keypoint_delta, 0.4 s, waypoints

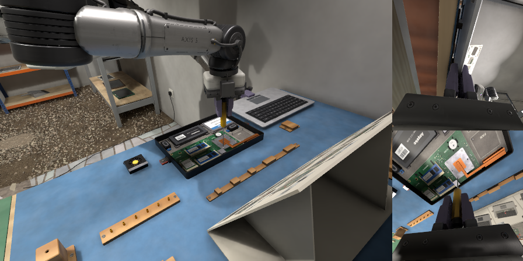R 57 262 506, 0 100 0, 99 0 12, 16. L 219 394 877, 55 0 -83, 0 -100 0, 5. Base. Camera 406, -4 54 84, 100 7 0

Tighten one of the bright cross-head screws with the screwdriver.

R499500498527500487474500514 L500500500500504500500495500 B500500500
